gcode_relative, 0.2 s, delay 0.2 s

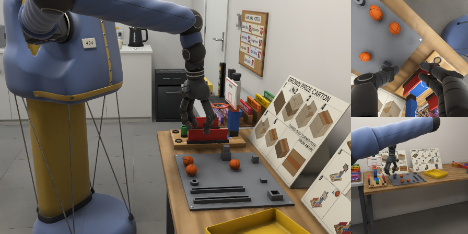R 742 -136 108, 4 13 -99, -95 30 0, 47, tips 0 -36 177, 15 34 178, -15 34 178. Base. Camera 1294 -1224 534, -49 82 -31, 86 52 2

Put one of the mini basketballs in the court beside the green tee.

G91 G1 X5.3 Y-24.2 Z-6.2 A-1.7 B-0.1 C12.0 S47.7
